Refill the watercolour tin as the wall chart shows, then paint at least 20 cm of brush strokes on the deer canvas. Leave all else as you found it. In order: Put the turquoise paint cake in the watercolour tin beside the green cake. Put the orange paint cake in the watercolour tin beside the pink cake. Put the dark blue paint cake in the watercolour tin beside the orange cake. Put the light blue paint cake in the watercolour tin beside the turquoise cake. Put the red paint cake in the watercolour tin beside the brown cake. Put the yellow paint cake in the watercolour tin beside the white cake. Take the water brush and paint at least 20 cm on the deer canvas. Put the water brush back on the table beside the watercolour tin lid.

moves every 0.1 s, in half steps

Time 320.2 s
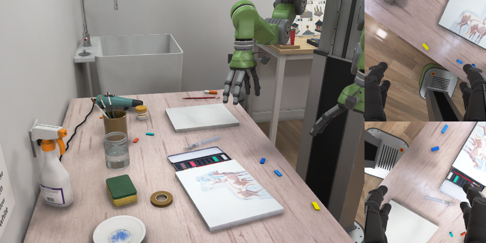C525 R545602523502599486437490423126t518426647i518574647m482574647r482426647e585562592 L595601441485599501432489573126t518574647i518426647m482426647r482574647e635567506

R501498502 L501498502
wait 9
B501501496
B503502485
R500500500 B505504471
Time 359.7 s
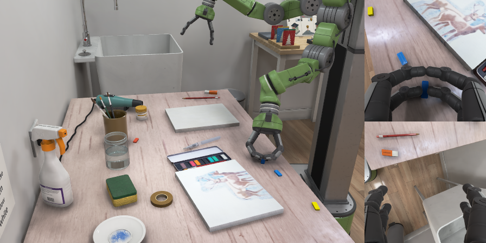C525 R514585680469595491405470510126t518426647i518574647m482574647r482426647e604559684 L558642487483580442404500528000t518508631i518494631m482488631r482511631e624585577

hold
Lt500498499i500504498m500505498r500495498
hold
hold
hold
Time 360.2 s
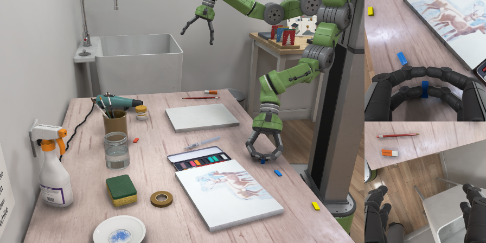C525 R514585680469595491405470510126t518426647i518574647m482574647r482426647e604559684 L558642487483580442404500528000t518508630i518495630m482489631r482511631e624585577

hold
L502484500
L502468500
L501456502
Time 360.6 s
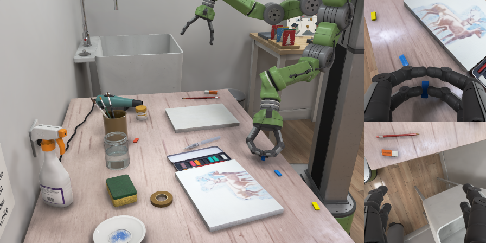C525 R514585679469595491405470510126t518426647i518574647m482574647r482426647e604559684 L558638487483580442404500528000t518508631i518495630m482489631r482511631e624584577

L501452502
L502458500
L502468500t500499499
L502484500i500502499
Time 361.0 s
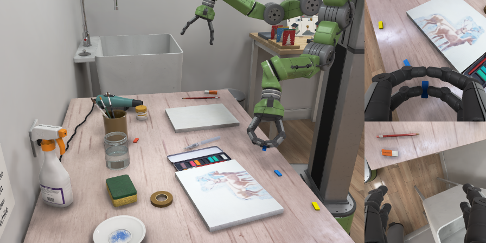C525 R514585680469595491405470510126t518426647i518574647m482574647r482426647e604559684 L559630488483580442404500528000t518508631i518495630m482489631r482511631e625583578

hold
hold
Li500502498
B501501500
B508502500
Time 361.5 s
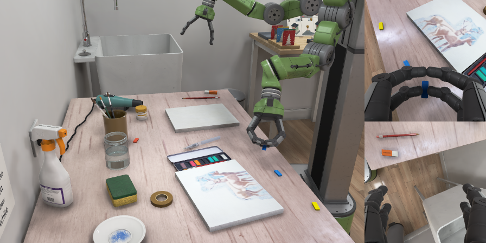C525 R514585679469595491405470510126t518426647i518574647m482574647r482426647e604559684 L558630487483580442404500528000t518508630i518495630m482489631r482511631e624583577

B520504500
B532507499
B541509499
B546510499
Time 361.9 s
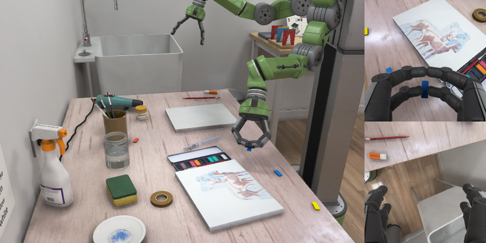C525 R500585677469594491405469510126t518426647i518574647m482574647r482426647e591559682 L543630485483580442404500528000t518508630i518495630m482489631r482511631e612583575

B545509499
B539508499
B528506500
B515503500
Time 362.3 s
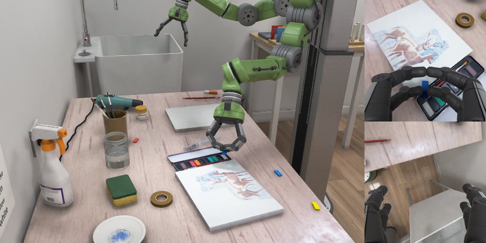C525 R482586674469595491405470510126t518426647i518574647m482574647r482426647e574559679 L526631482483580442404500528000t518508630i518495630m482489631r482511631e594583572

hold
hold
hold
hold
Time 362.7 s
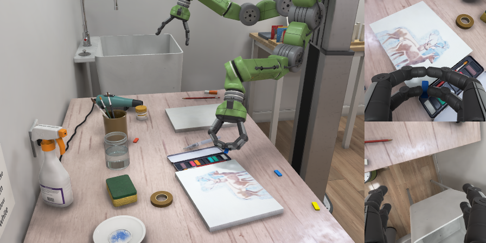C525 R485585674468594491405469510126t518426647i518574647m482574647r482426647e574559679 L528629482482580442404500528000t518508630i518495630m482489631r482511631e594583572

hold
hold
hold
hold
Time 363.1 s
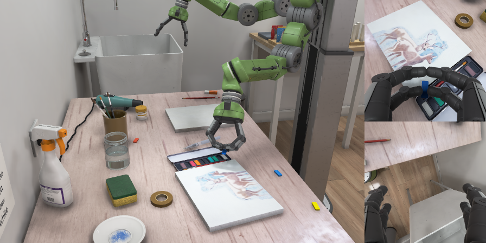C525 R483585674469595491405470510126t518426647i518574647m482574647r482426647e573559679 L527630482483580442404500528000t518508630i518495630m482489631r482511631e593583572

hold
hold
hold
hold
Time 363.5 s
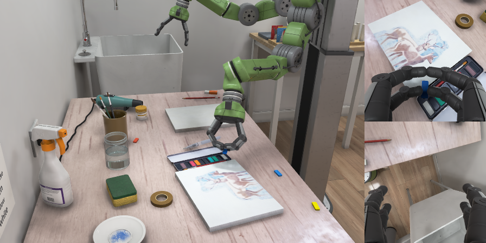C525 R484585674469595491405470510126t518426647i518574647m482574647r482426647e573559679 L527630482483580442404500528000t518508630i518495630m482489631r482511631e593583572

L491500504500486502500
L480502507499472506500
L471502507496460507500
L465504510496452509500
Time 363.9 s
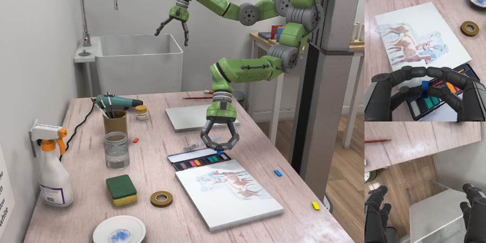C525 R484585674469595491405470510126t518426647i518574647m482574647r482426647e573559679 L523631483491578439401497510000t518508630i518495630m482489631r482511631e589583569

L460504511496446509500
L458504511496446509500
L465504508496450509500
L474508506496458507500
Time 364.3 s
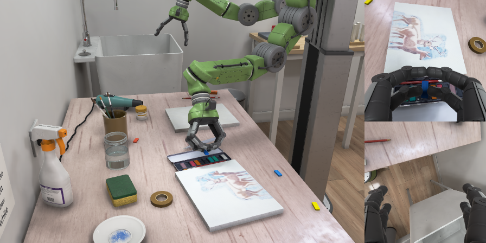C525 R483585674469595491405470510126t518426647i518574647m482574647r482426647e573559679 L514632485513576436406489467000t518508630i518495630m482489631r482511631e575580564

L484520506499474506500
L493530504
L500522502
hold
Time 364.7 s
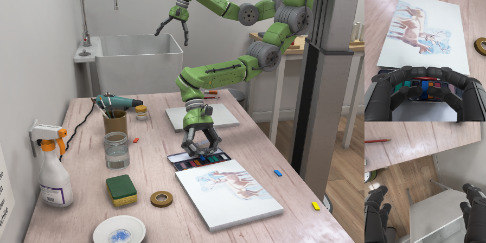C525 R484585674469595491405470510126t518426647i518574647m482574647r482426647e573559679 L512637485517576437409487460000t518508630i518495630m482489631r482511631e569579562

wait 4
L501498502
hold
hold
hold
L504504501
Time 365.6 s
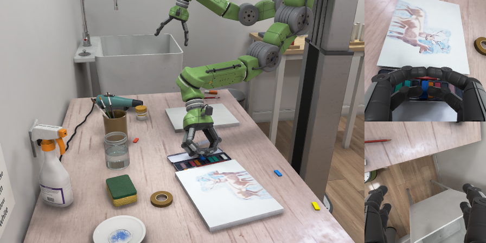C525 R484585674469595491405470510126t518426647i518574647m482574647r482426647e573559679 L512637486517576437409487461000t518508630i518495630m482489631r482511631e569579562

L504510501
L504510501
L502506500
L501504502
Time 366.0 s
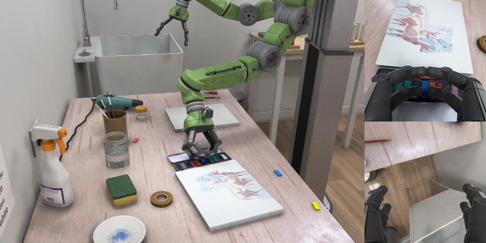C525 R484585674469595491405470510126t518426647i518574647m482574647r482426647e573559679 L513639485517576437409487461000t518508630i518495630m482489631r482511631e569579562

L501504502i500503499
hold
L501500502
L503500503
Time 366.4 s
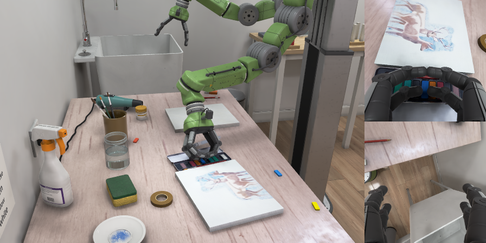C525 R484585674469595491405470510126t518426647i518574647m482574647r482426647e573559679 L513640486517576437409487461000t518508630i518495630m482489631r482511631e569579562

L505500505
hold
L503500503
hold
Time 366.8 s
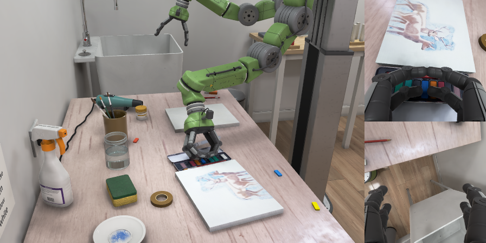C525 R484585674469595491405470510126t518426647i518574647m482574647r482426647e573559679 L513641486516576437409487461000t518508630i518495630m482489631r482511631e570579562

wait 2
Lt500500499i500501499m500504498r500496498
Lt500503500i500496500m500500499r500500499
Lt500507500i500490500m500496499r500504499
Lt500508501i500488501m500495500r500505500
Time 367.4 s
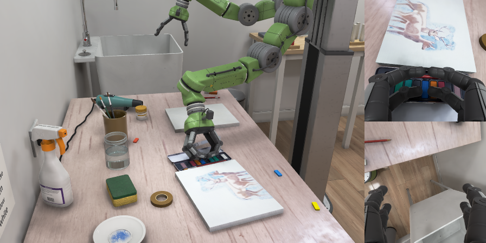C525 R484585674469595491405470510126t518426647i518574647m482574647r482426647e573559679 L513641486517576437409487461007t518513630i518490630m482487630r482513630e570579562

Lt500505500i500492500r500505500
Lt500502500i500496500
Lr500501500
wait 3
L504474499502500499500t500504500i500496500m500496500r500503500
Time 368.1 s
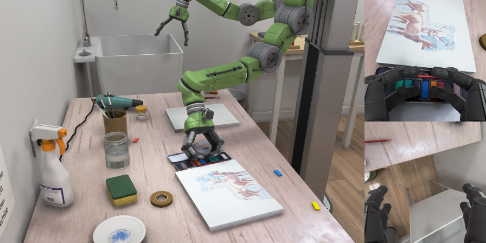C525 R484585674469595491405470510126t518426647i518574647m482574647r482426647e573559679 L513641486517576437409487461017t518516630i518484630m482484631r482517631e570579562

L513452497502502499500
L544450488503506497500t500503500r500503500
L577462480503506495500
L594472475505506495500
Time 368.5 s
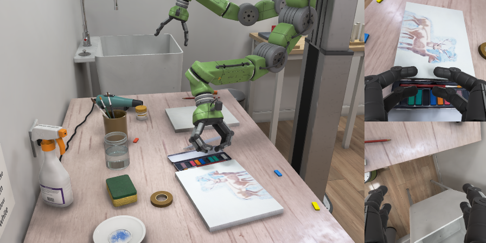C525 R484585674469595491405470510126t518426647i518574647m482574647r482426647e573559679 L522632484516577439407490463024t518520630i518480630m482480631r482520631e577580564

L601478473505506495500
L602486471503506495500
L602492471503506495500
L604498472504506493500
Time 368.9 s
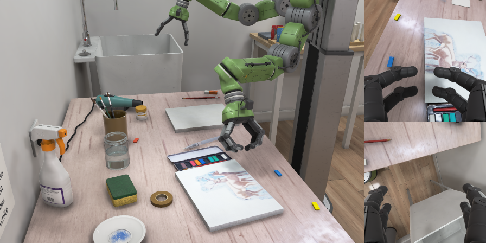C525 R484585674469595491405470510126t518426647i518574647m482574647r482426647e573559679 L544629478515579441405495468024t518520630i518480630m482480631r482520631e590582568

L601504473504504493500
L597510474503504495500
L586514478503504497500
L555524486
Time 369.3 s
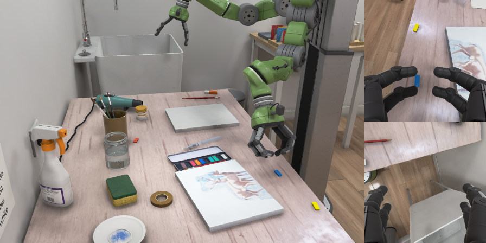C525 R484585674469595491405470510126t518426647i518574647m482574647r482426647e573559679 L563630472516581443404499471024t518520630i518480630m482480631r482520631e597583572

L524534494500502498500
L507522498
hold
L501500502
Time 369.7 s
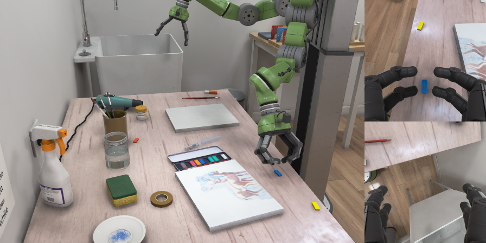C525 R484585674469595491405470510126t518426647i518574647m482574647r482426647e573559679 L568635471516581443404500473024t518520630i518480630m482480631r482520631e597584573

hold
L503500503
L504514501
L502528500
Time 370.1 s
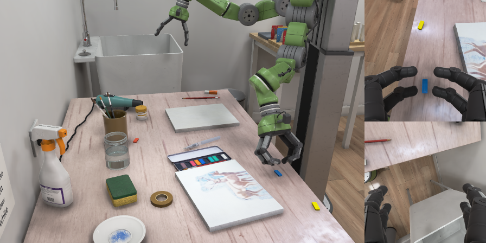C525 R484585674469595491405470510126t518426647i518574647m482574647r482426647e573559679 L568637471516581443404500473024t518520630i518480630m482480631r482520631e597584573

L502530500
L502524500
L502514500
L501504502
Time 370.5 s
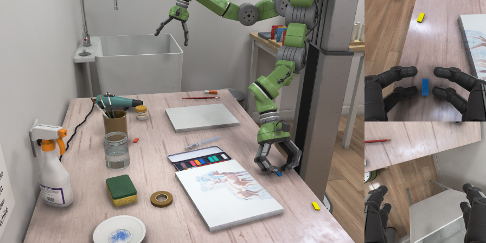C525 R484585674469595491405470510126t518426647i518574647m482574647r482426647e573559679 L568642471516581443404500473024t518520630i518480630m482480631r482520631e597585573

hold
hold
Lt500496500i500503500m500503500r500497500
Lt500493500i500505500m500505500r500495500
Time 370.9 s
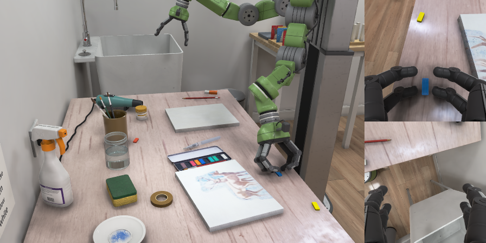C525 R484585674469595491405470510126t518426647i518574647m482574647r482426647e573559679 L568643471516581443404500473021t518518630i518481630m482481631r482519631e597585573

Lt500494500m500505500r500495500
Li500505500m500505500r500495500
Lt500498500i500505500m500505500r500495500
Lt500498500i500505500m500505500r500495500
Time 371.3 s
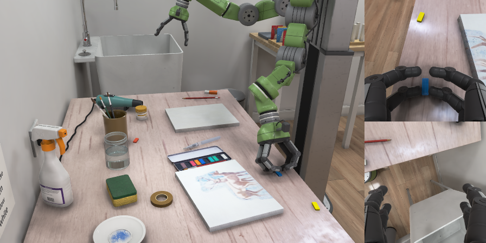C525 R484585674469595491405470510126t518426647i518574647m482574647r482426647e573559679 L568643471516581443404500473010t518513630i518487630m482487631r482513631e597585573

Lt500497500i500505500m500505500r500495500
Lt500497500i500505500m500505500r500495500
Lt500496500i500505500m500501499r500499499
Lt500496500i500505500
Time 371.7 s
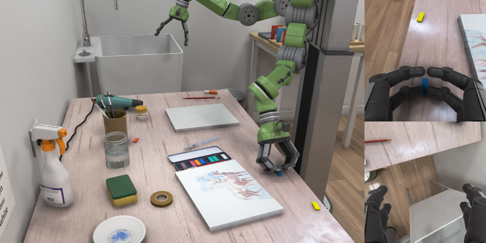C525 R484585674469595491405470510126t518426647i518574647m482574647r482426647e573559679 L568642471516581443404500473002t518510631i518492631m482489632r482511632e597585573

Lt500496500i500504500
Lt500496500
Lt500500499i500502498m500504498r500496498
Lt500500498i500503497
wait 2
Li500502499
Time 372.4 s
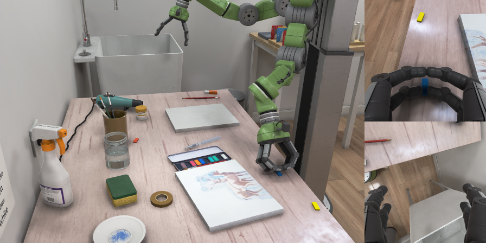C525 R484585674469595491405470510126t518426647i518574647m482574647r482426647e573559679 L568643471516581443404500473000t518508630i518495630m482489631r482511631e597585573

L502494500
L500474502499500498500
L493454504499498496500
L462450511499496496500
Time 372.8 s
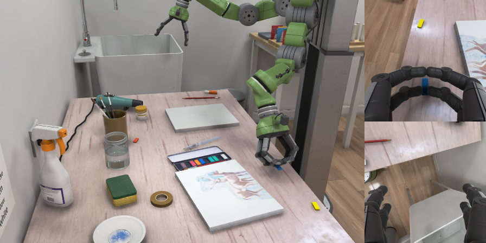C525 R484585674469595491405470510126t518426647i518574647m482574647r482426647e573559679 L568637472518580443404502472000t518508630i518495630m482489631r482511631e597584573

L431458522499494494500
L410472530499494494500
L400482531501494494500
L399490533501494494500
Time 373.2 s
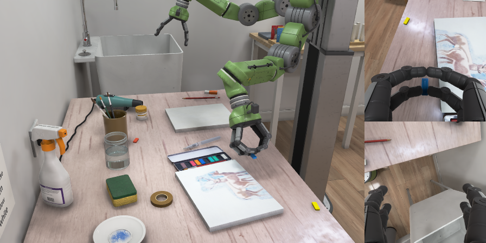C525 R484585674469595491405470510126t518426647i518574647m482574647r482426647e573559679 L546631478525579444406507467000t518508630i518495630m482489631r482511631e589582567

L399496533499494494500
L401504534499494494500
L402508532501494496500
L413512528501496496500
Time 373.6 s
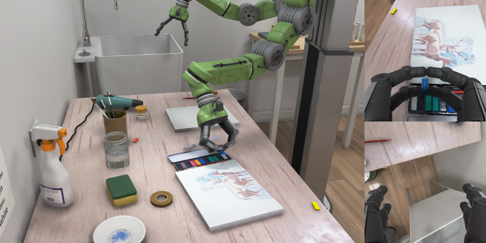C525 R484585674469595491405470510126t518426647i518574647m482574647r482426647e573559679 L524632485531577445408511463000t518508630i518495630m482489631r482511631e572577561

L428516524501496496500
L457526516
L482532508
L499522504
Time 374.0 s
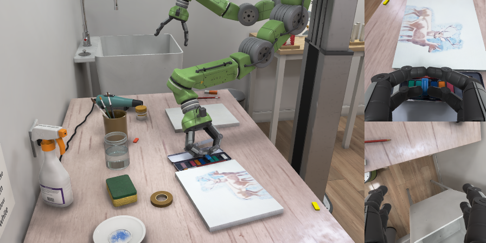C525 R483585674469595491405470510126t518426647i518574647m482574647r482426647e573559679 L516638488534577446409513461000t518508630i518495630m482489631r482511631e562574558

hold
hold
L502498500
hold
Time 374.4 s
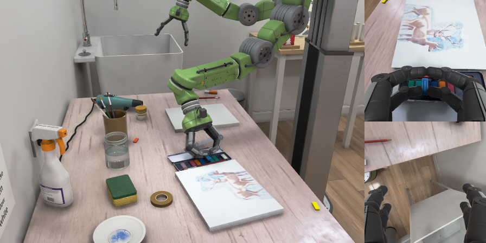C525 R484585674469595491405470510126t518426647i518574647m482574647r482426647e573559679 L516638488533577446408512462000t518508630i518495630m482489631r482511631e562574558

hold
L501504502500502500500
L501508502500504500500
L501508502500504500500
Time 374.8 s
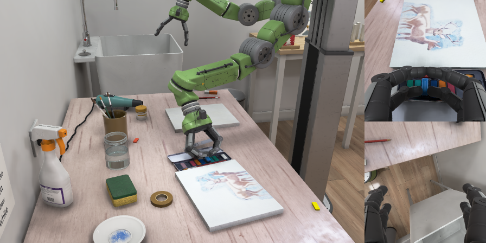C525 R484585674469595491405470510126t518426647i518574647m482574647r482426647e573559679 L516640488532577445408513463000t518508630i518495630m482489631r482511631e562574558

L502506500
hold
L500498502
hold
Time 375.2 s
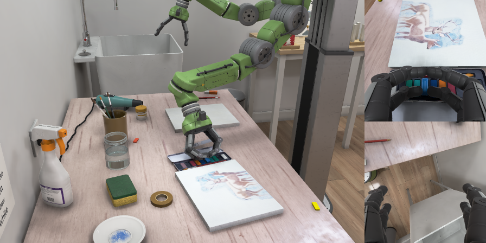C525 R484585674469595491405470510126t518426647i518574647m482574647r482426647e573559679 L516641488532577445408513464000t518508630i518495630m482489631r482511631e562574558

L498498501
L498500501
hold
L500500500r500496498
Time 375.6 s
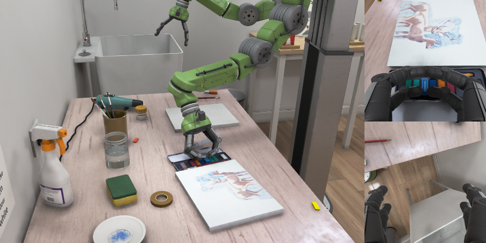C525 R484585674469595491405470510126t518426647i518574647m482574647r482426647e573559679 L515641488532577445408513464000t518508630i518495630m482488631r482511631e561574558

hold
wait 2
L501500502
L501500504
L501500504
